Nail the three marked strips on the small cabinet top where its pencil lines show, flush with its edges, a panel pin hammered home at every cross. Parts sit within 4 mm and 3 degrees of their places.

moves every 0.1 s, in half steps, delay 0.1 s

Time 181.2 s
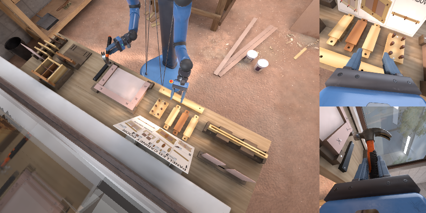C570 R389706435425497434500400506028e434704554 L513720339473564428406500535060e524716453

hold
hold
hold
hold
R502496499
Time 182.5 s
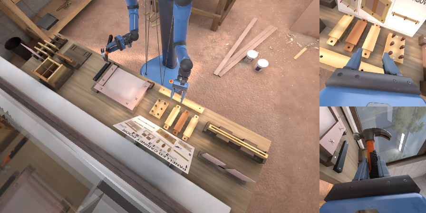C570 R391709436422494438505400503028e430705553 L513720339473564428406500535060e524716453

R491340527444498500500
R497442512483498498500
R510654477551500501500
R505576486524500501500
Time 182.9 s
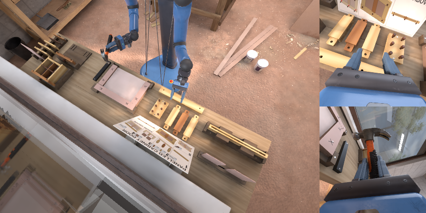C570 R391708436423493437505400504028e430705553 L513720339473564428406500535060e524716453

R491350525449500499500
R495406517470500498500
R510634480544500501500
R508610481535500503500
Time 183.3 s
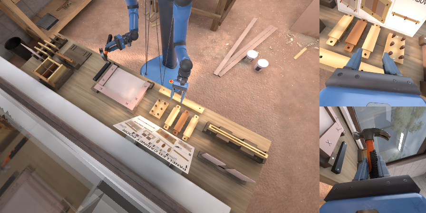C570 R391706436422492438505400507028e430705553 L513720339473564428406500535060e524716453

R492374519454500500500
R491368525458498498500
R505584491528500501500
R510654474548500503500
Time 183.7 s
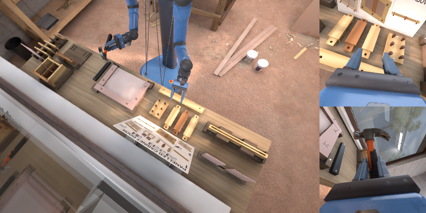C570 R390702437423489438505401511028e430704554 L513720339473564428406500535060e524716453

R501518492504500502500
R497436505480498498500
R498450507484500500500
R501484504
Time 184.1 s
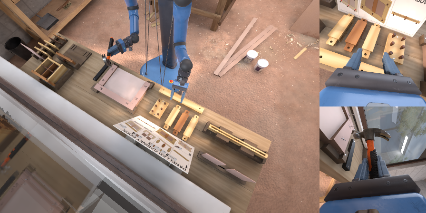C570 R391709435423494437505400504028e430706551 L513720339473564428406500535060e524716453

hold
hold
hold
R500496500 L477500506500508500497
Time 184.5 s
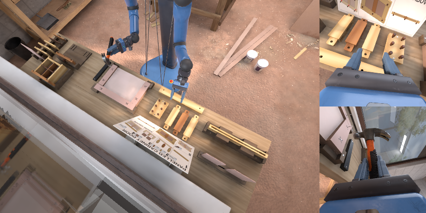C570 R391708435422493437505400505028e430706551 L513720339473564428406500535060e524716453

L450500514500518500493
L425500521498526501500
L407502524500534503490
L399502526501536502500
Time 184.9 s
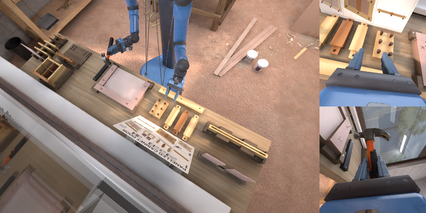C570 R391708435422492437505400505028e430706551 L500720342462564433413500549048e524716454

L395502529498536501495
L397502530498538501500
L397502530500538503494
L397502530500538503500
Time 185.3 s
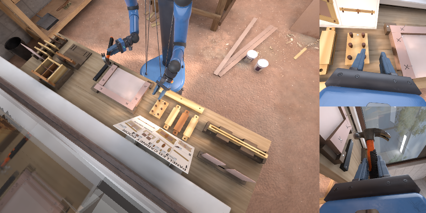C570 R391708435422492437505400505028e430706551 L477721349445563446430500572037e524716453

L397502530500538503495
L398502529501538502500
L399500531501538502495
L398500532500538503500
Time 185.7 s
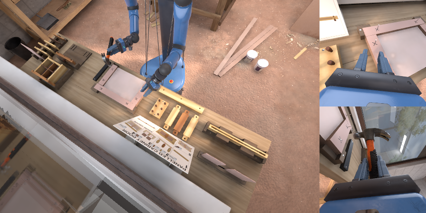C570 R391708435422493437505400505028e430706551 L454722355431563464453499588027e522716446

L398502532498538501495
L401502532498538501500
L402500531500538503495
L401500529501538502500
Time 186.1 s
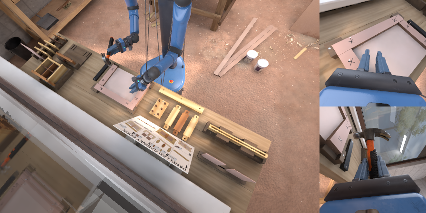C570 R391708435422493437505400505028e430706551 L431723363423562485480500598017e516715437

L399500531501538502495
L401500532500538503500
L403502532500538503497
L405502531498536501500
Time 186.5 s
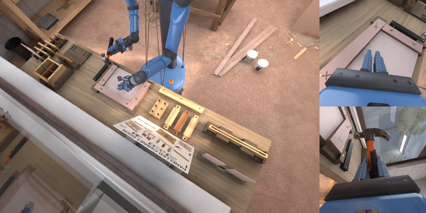C570 R391708435422493437505400505028e430706551 L409723370421561508510499600007e505711426

L404500530498536501493
L408500529500536503500
L417500527501532502500
L441506518500522500500
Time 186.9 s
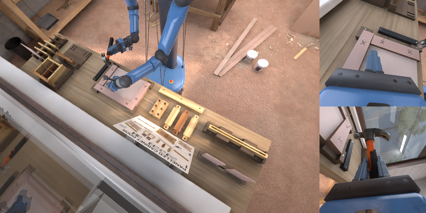C570 R391708435422493437505400505028e430706551 L388724377426560529536500593000e490702416

L466512509498514501500
L485510504
hold
L503498500
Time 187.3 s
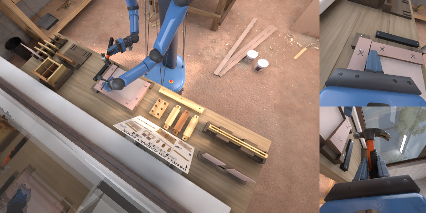C570 R391708435422493437505400505028e430706551 L381726379428560536545500589000e482696412

hold
hold
hold
L499510508
L495520517
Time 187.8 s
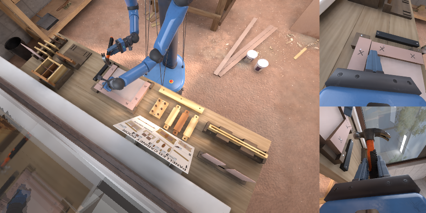C570 R391708435422493437505400505028e430706551 L381726379428560536545500589000e482696412

L494518515
L493510508
L495504504
L495500504
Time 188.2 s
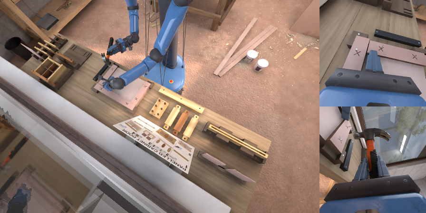C570 R391708435422493437505400505028e430706551 L380730381428560536545500590000e482697414

L495498504
L497498502
L497498502
L495500504
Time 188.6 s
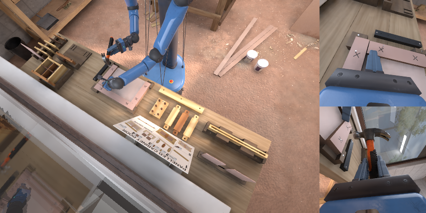C570 R391708435422493437505400505028e430706551 L379730382428560536545500589000e481696414

hold
hold
hold
L498500497
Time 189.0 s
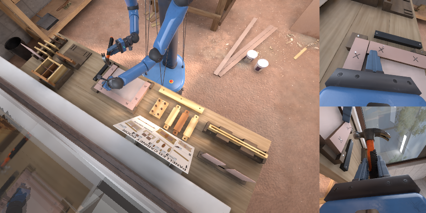C570 R391708435422492437505400505028e430706551 L378730382428560536545500590000e481696414

L495500494
L494500492
L493500495
L495498497
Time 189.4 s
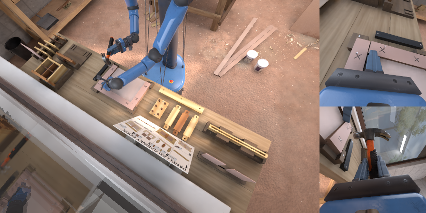C570 R391708435422492437505400505028e430706551 L378730381428560536545500589000e480695413

hold
hold
hold
R498478491495504504500 L503500500
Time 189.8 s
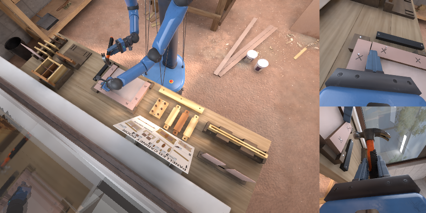C570 R391708435422492437505400505028e430706551 L377729381428560536545500589000e479694412

R496456478494512505500
R488436456489522509500 L503500498
R483426440487532513500
R482424435485536514500 L502500499
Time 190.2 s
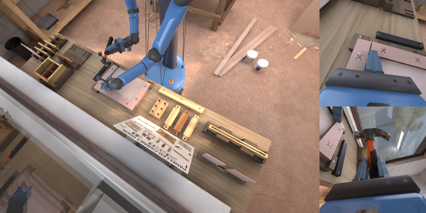C570 R389700430417487445510401509028e430710542 L377730381428560536545500590000e480695412

R485430438487532513500
R488446456490524510500
R493484468499514506500
R489616460537506489500
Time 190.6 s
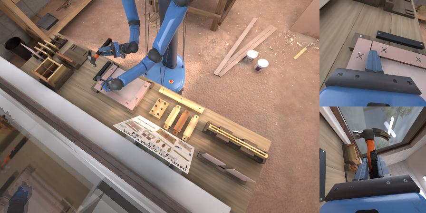C570 R385686417408476469521403513028e433716514 L377730380428560536545500590000e480695412

R485718456567502475500
R497556492516498495500
R511342530449498519500
R505442513482500504500
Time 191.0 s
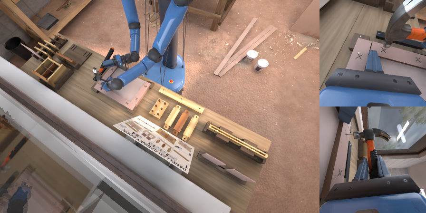C570 R383707411406489468515402490028e433716510 L377730380428560536545500589000e480695412

R493654475548500483500
R493618478535500490500
R501458502485500507500
R505428509479498506500
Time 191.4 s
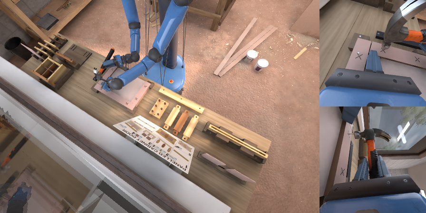C570 R383712410406492467513402485028e433716509 L377730381428560536545500590000e480695412

R503464508488500504500
hold
hold
hold
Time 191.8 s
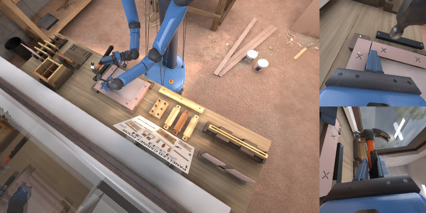C570 R384703411406488468515401494028e433716509 L377730381428560536545500589000e480695412

hold
hold
hold
hold
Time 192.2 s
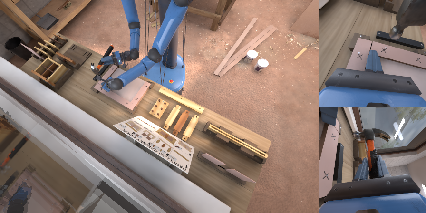C570 R384703411406488468515401494028e433716509 L377730380428560536545500590000e480695412

R507430515477496513500
R510396525469492519500
R496550498516494498500
R484692470560500479500
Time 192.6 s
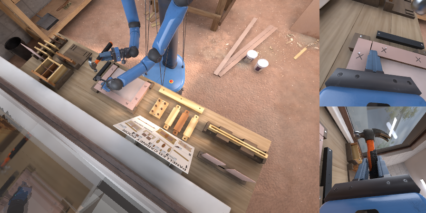C570 R385691414408477467522403507028e433716512 L377730380428560536545500589000e480695412

R495540494510502497500
R514346527449500519500
R505466509490498503500
R486662475549500482500
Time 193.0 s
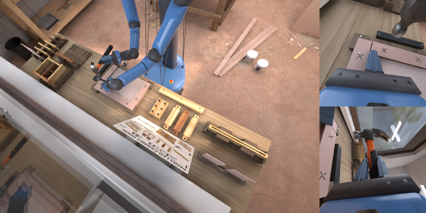C570 R384696413408480466520402503028e433716512 L377730380428560536545500589000e480695412

R494552492515500496500
R515346526449500519500
R507446509484500505500
R487658477549500482500
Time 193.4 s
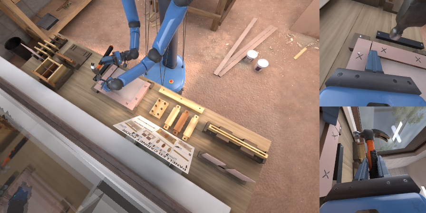C570 R384697413408480466520402503028e433716513 L377730380428560536545500589000e480695412

R493572491522500496500
R513350526450500521500
R507426512478500507500
R488644479545502483500
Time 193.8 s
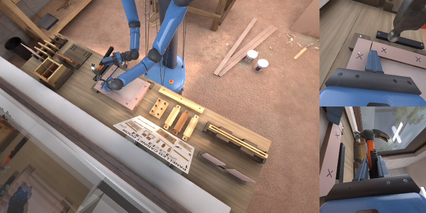C570 R384698413408480465521402502028e433716513 L377730380428560536545500589000e480695412

R488628479539500488500
R500468500488500504500
R505432506481500505500
R504462505487500505500
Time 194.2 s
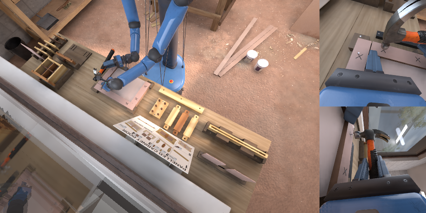C570 R383711410407489464516402489028e433716512 L377730380428560536545500589000e480695412

R502490503
hold
hold
R508428517479496512500 L512484493
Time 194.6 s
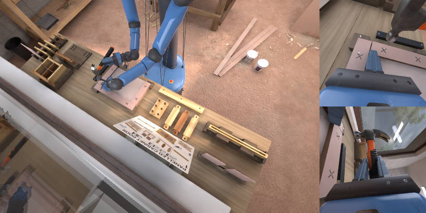C570 R384706411408486465517402494028e433716512 L377730381428560536545500590000e480695412

R512390529470492516500 L525464486500496500500
R497544500516494495500 L532440485500484500500
R481688472560498479500 L542428485500474497500
R496538495509500498500 L567448475500466497500
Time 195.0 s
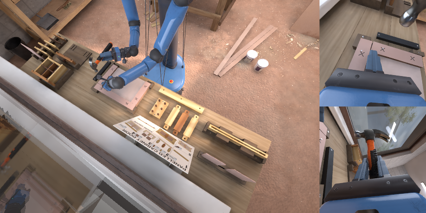C570 R384702413409483461519402498028e433716515 L382722378426560531539500592000e483697413

R517346525449500519500 L594474467502460499500
R504474505493500501500 L611490466502460499500
R486658478549500482500 L617496467500462500500
R496534495510500500500 L614502464500462500500
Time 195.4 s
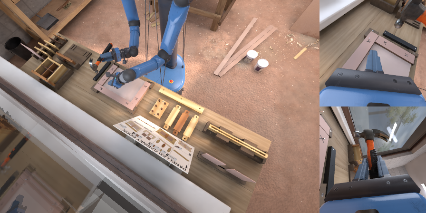C570 R384702413409484461519402497028e433716515 L401714372422561510512499599000e497707421

R516346523449500519500 L611502464500462497500
R502476503493500501500 L612500465500462497500
R484658477549500482500 L617500467500462497500
R498528497507500499500 L617502464502460499500
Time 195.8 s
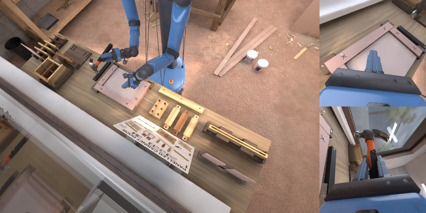C570 R384703413409484461519402497028e433716515 L426714364423562487483499599000e511713431

R518336526446500522500 L616502463502460499500
R505460509488500504500 L618502466500462497500
R484654480548500483500 L619500467500462497500
R486604483531500491500 L617502464500460497500
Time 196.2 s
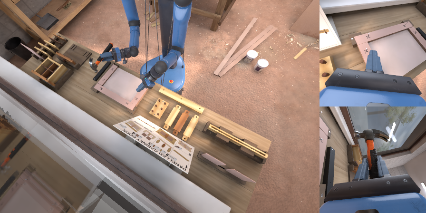C570 R384701413410482461520402499028e433716515 L452714356430563465455499589000e520715441

R502458499485500504500 L617504464500460497500
R505436503481500505500 L620504465500460497500
R504472505 L622500468500460497500
L622500468500462497500
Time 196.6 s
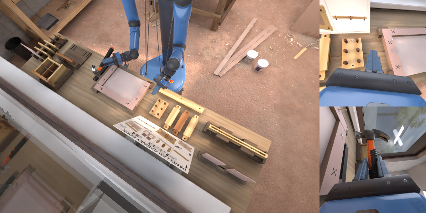C570 R383708411409487460517402493028e433716515 L478715348445564447430499572000e523716448

L619504467500462497500
L609510470500462497500
L594520474500464497500
L565528482499472498500
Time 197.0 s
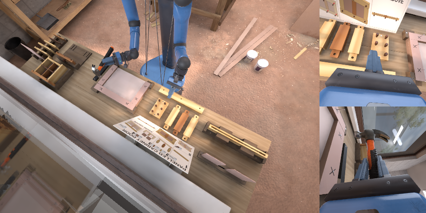C570 R384707412409487460518402493028e433716515 L504715342463565434413500549000e524716451

L537530492499482498500
L516520498
hold
hold
